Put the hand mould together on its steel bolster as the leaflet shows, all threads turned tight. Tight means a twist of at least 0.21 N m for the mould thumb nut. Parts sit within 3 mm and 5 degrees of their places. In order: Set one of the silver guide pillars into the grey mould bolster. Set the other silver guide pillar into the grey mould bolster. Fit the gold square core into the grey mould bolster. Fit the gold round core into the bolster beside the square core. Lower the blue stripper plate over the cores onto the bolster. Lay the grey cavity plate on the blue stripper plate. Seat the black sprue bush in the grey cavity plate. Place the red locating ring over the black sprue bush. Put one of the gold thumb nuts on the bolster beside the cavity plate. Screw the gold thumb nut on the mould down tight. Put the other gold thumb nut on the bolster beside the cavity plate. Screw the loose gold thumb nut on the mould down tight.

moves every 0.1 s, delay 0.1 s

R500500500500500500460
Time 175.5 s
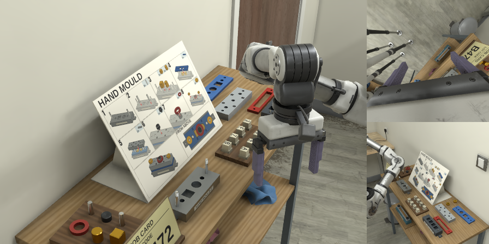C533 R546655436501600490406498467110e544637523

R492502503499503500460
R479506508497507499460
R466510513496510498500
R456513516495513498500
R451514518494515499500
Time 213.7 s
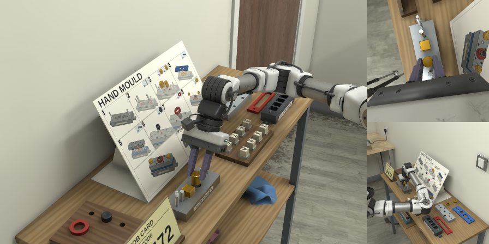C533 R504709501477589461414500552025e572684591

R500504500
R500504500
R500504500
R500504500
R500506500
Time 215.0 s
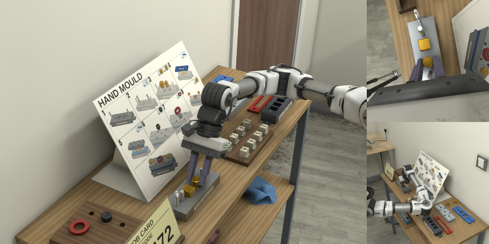C533 R504713501477589461414500551030e573686591

hold
hold
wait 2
R500487500
R501476502500502500500
R504475511501507500500
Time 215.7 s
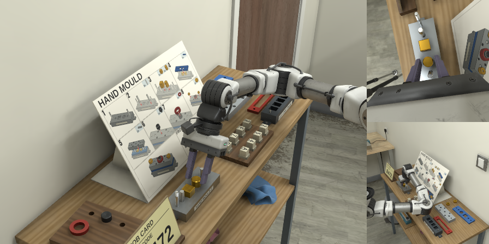C533 R504708501477589462415500552034e572683592

R507481521501513500540
R510487527500517500540
R511493529500518500540
R511496529500519500540
R511498530500519499540
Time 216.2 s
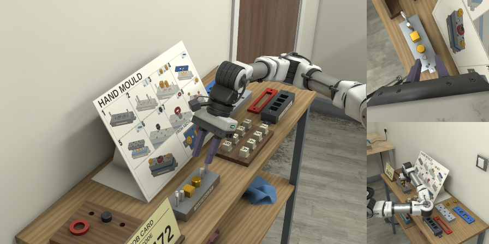C533 R509702515467590471434500575049e583679599

R512499530501519499535e522501512
R512499530501518500500e523500511
R512500530500518499500
R511500530500519499500
R512501530501519499500
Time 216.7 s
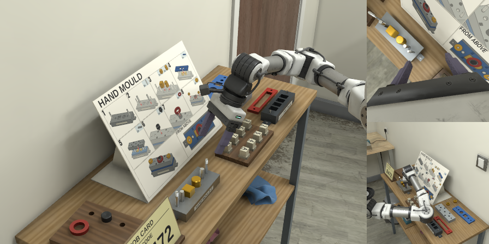C533 R516701531460590484464500593084e596678605

R512500530501519499500
R512500530500518500500
R513500530500518500500
R513500530500519499500
R512500530500519499500
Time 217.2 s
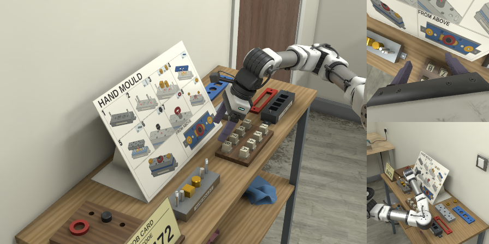C533 R522701548457590499498500600084e608676609

R513500530500519499500
R513500530500519499500
R513500531501519499500e518501503
R512500530500518500500e517500501
R511500530500518500500e517497501
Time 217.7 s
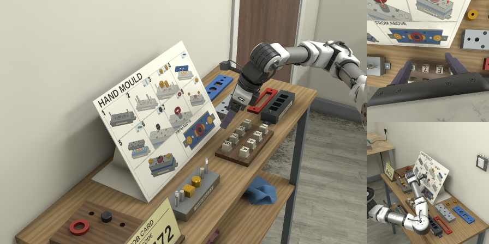C533 R529701564460591514533500594084e619676611

R511500530500519499500e514498501
R510501530500519499500e515491501
R509502530500519499500e518479501
R508501530500519500500e514479499
R506501529500519500500
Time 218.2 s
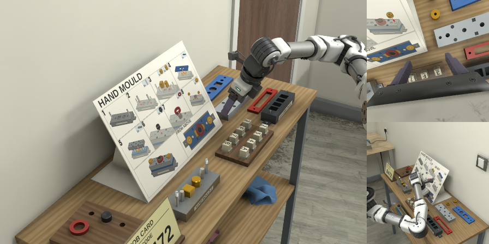C533 R534702580469591526564500577084e628669611

R505502529500518500500
R504501530500518499500
R503501530500519499500e504482499
R502502529500519500500e503478498
R501502529500519500500e500487499
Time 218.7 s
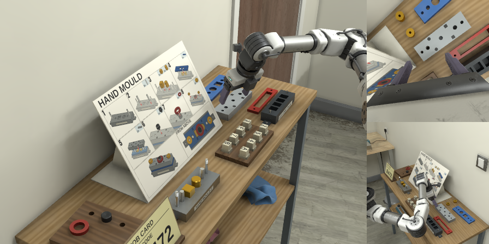C533 R536703596480591535586499550084e630663611

R499503529499518500500
R497503529499518500500
R496503529500519500500e492490499
R495503529500519500500e489480497
R493503529500519500500
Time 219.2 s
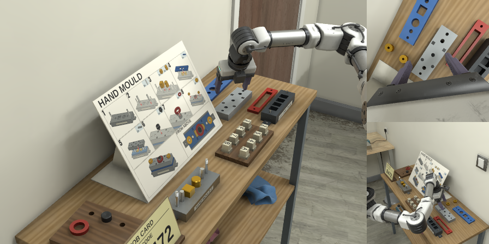C533 R535704612493592539598500517084e627658610

R492504528500519500500
R492505528500518500500
R491505529499518500500
R491505528499519500500
R491506528500519500500
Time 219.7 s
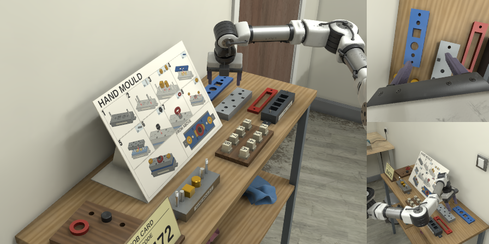C533 R530707628507592537598499482084e616658610

R491507528500518500500
R492509527500518500500
R492510525500517501500
R494513518501512501500
R496514511501507500500
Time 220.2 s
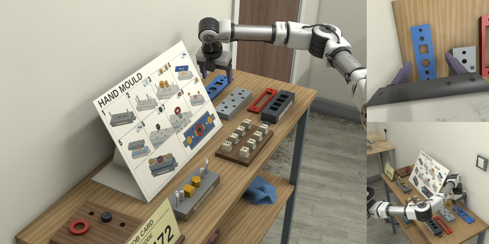C533 R526712641518593533588500453084e605661608

R498509505500503500500
R500503502500501500500
hold
hold
R500506502
R501512505
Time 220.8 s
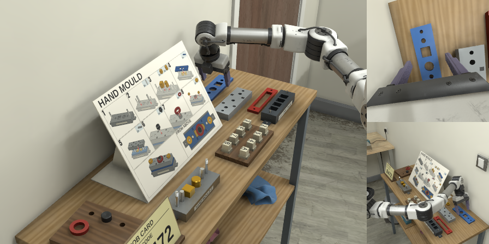C533 R525714642519593533587500450084e604663608

R501514504
R501512502
R500507501
hold
R500500500
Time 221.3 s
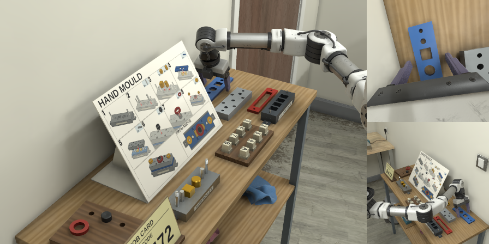C533 R526720644519593533587500450084e604665608

R500500500500499500460
R500500500500499500460
R500500500500500500460
R500500500500500500460
R500500500500500500460
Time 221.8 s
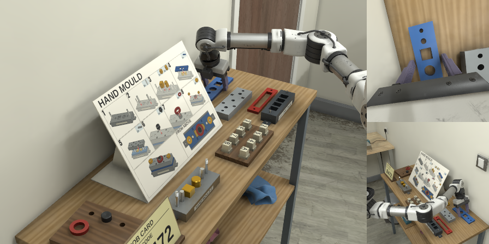C533 R526720644519593533587500451058e604665608

R500500500500500500490
R500500500500500500490
R500500500500500500490
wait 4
R501488498500499500500
R503476494500496500500
R507472484500490500500
R510476475500485500500
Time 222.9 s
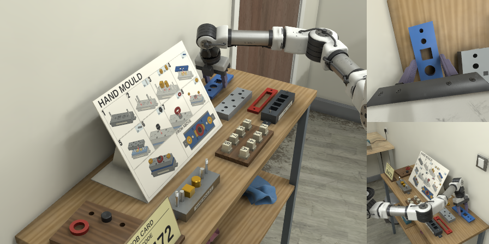C533 R527714642517593534589500455058e608661608

R512481470500482500500
R512485469500481500500
R512487468500481500500
R513488468499481500500
R513489468499480500500
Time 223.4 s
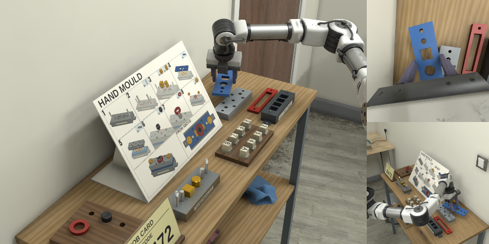C533 R533705626505592538599500487058e622656610

R512490468500480500500
R512490468500481500500e521500500
R512490468500481499500
R510490468500481499500
R508491467500481500500
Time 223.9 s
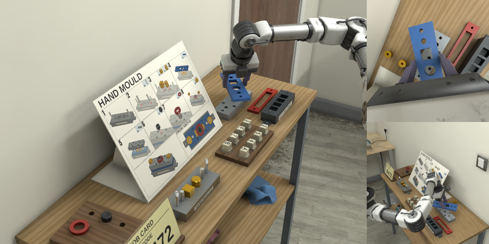C533 R540700609491592537597499524058e633655609

R507492467500481500500
R505493467499480500500
R503493467499480500500
R501493467500481500500
R500494467500481500500
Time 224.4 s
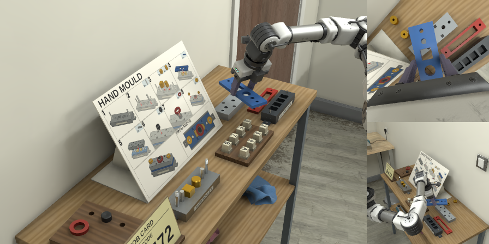C533 R543696591479593531582500557058e637655609

R498495467500481500500
R496496467500481500500
R495496467500481500500
R494497467499480500500
R492497467500480500500
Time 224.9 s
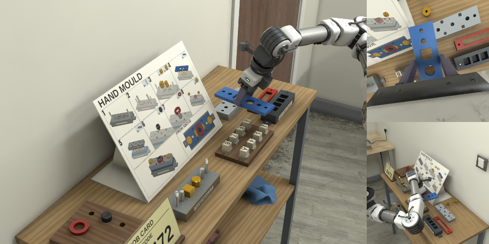C533 R541694573469593522557499582058e633656610

R490498466500481500500
R488498466500481500500e476504501
R487498467500481500500e473505500
R487499467500481500500
R486499466500481500500
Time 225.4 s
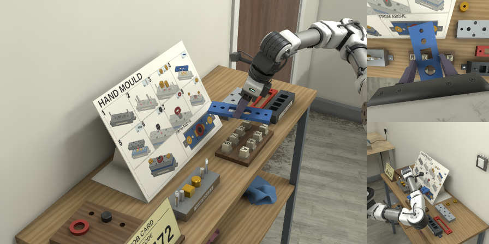C533 R535693555464593510523499597058e620657610

R485500466500481500500
R485500466499481500500
R486499466499480500500
R486499466500480500500
R486500467500481500500
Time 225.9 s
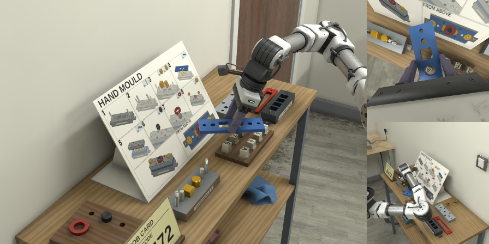C533 R527693536463593495487500599058e603658607

R486500467500481500500
R486499466500481500500
R487499466500481500500
R487499467500481500500e469508487
R487500467499481500500e469509485
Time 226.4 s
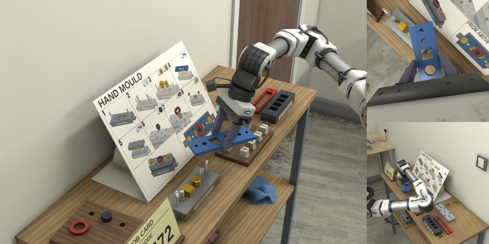C533 R520693518468593483453499588058e586660601

R487500466499481500500
R487501467500481501500
R487502467500481501500
R487504468500481500500
R488506470500482500500
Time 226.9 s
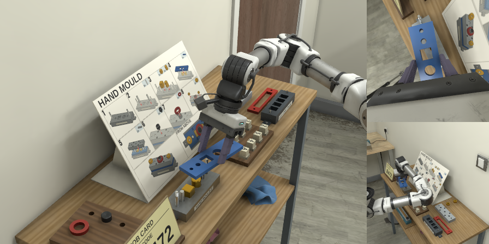C533 R512694500476593472425500566058e570663591

R492510478500487500500
R495512487500492500500
R498508494
hold
hold
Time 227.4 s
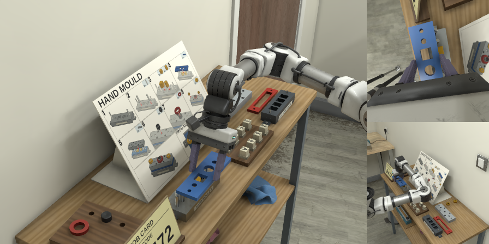C533 R509699491481593469414500551058e565665586

hold
hold
hold
R491500506499500500500
R482500512
R480502512
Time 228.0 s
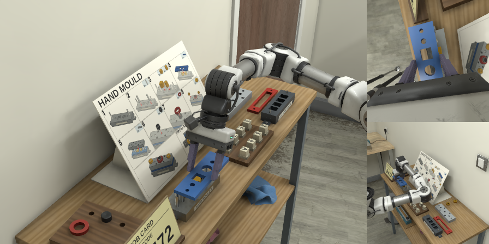C533 R505699494481593468414501552058e565666587

R485502509
R492501505
hold
hold
hold
R500500500
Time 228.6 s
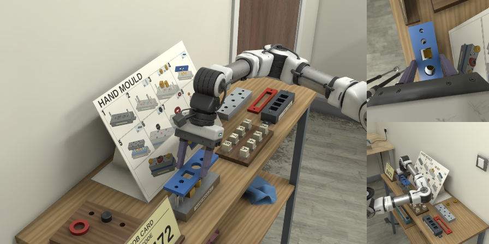C533 R501700496481593468414500552058e565667586

R500503499500499501500
R500505499
R501505500
R501505500
R500505500
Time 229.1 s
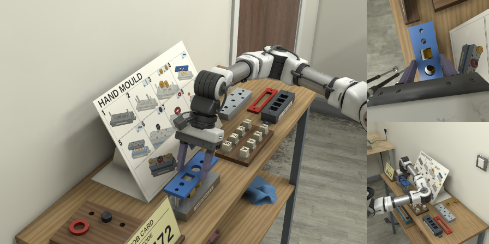C533 R502703496481593468414500551058e565668587

R500505500
R500504500
R500504500
R500505500
R500506500
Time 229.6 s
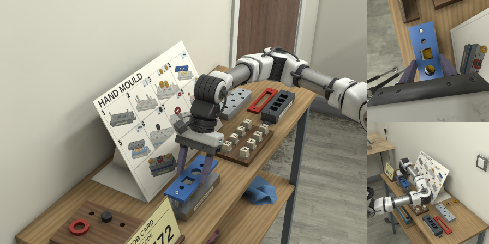C533 R501705496480593468414499551058e565669587

R500508500
R500511501
R499500500500500500500
R500500500501500499500
hold
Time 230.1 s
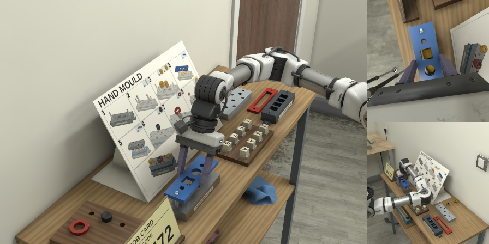C533 R501705496480593468414500551058e565669587

hold
hold
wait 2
R500501500
R500504501
R500505500500500499500
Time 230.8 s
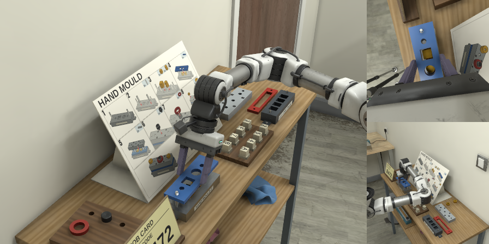C533 R501706496480593468414499551058e565670587

R500505500
R500505500
R500506500
R500505500
R500505500
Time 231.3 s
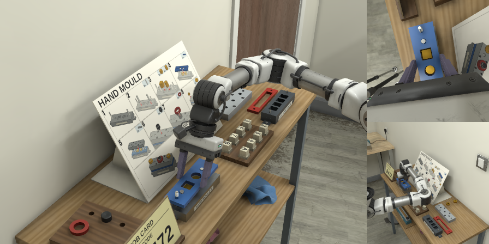C533 R501709496481593468414500551058e565671587

R500505500
R500505500
R500505500
R500505500
R500505500
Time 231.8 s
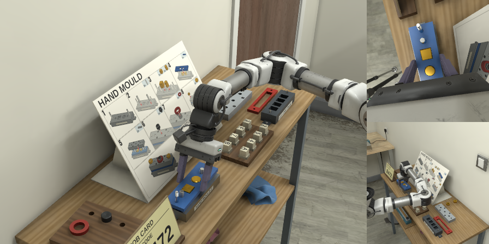C533 R501712496481593468414500551058e565673587

R501505500
R501503500
hold
R500501500
hold
R500499500500500500500
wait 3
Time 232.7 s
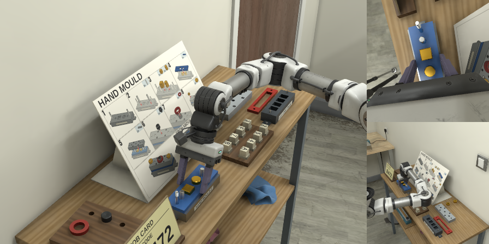C533 R501713496481593468414500551058e566673587

R500499500500500500510
R500500500
hold
hold
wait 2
R500488500
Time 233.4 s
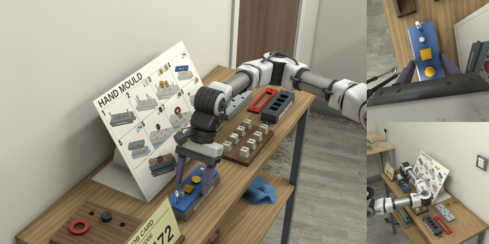C533 R501713496481593468414500551068e566673587

R501476502501502500500
R503470508501507500500
R506472515500512499508
R508478521500516499500
R508485524500518500500
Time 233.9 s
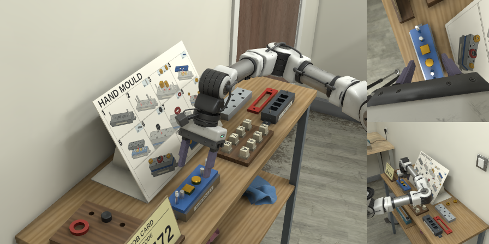C533 R504700502477593472423500564068e570665590

R509491524501519500500
R509494525501519499500
R509496525501519499500
R509498525500519499500
R510499524500519500500
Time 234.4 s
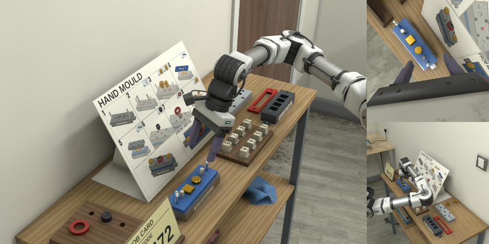C533 R509697515469593483451500587076e580659597

R510499524500520500500
R510500525501520499500
R510500525501519499500e516497508
R510500525500519499500e516497507
R510500524500519499500
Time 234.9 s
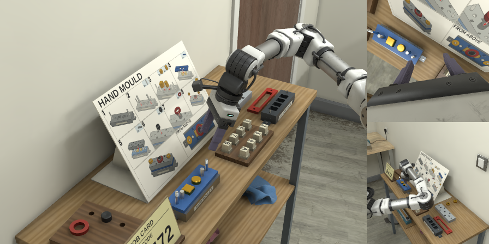C533 R514697529466594495485500599076e590656602

R510500525500519499500
R510500525500519499500
R510500525500519499500
R511500525500519499500
R511500524500519499500
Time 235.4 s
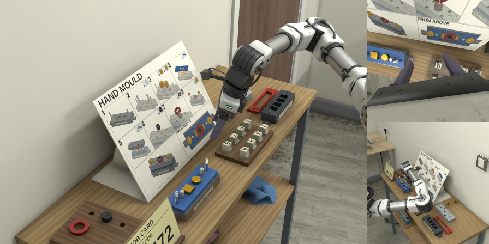C533 R519696542467594507521500598076e599653605

R511500524500519499500
R511501524500519499500
R511500525500519500500
R511500524500519500500
R511500524500519499500
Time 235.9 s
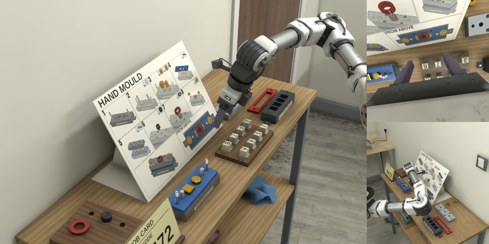C533 R525696555472594518554500584076e608650606

R511500524500519499500
R510500524500519499500
R510501525500519499500
R510501524500519500500
R510501524500519500500e512501502
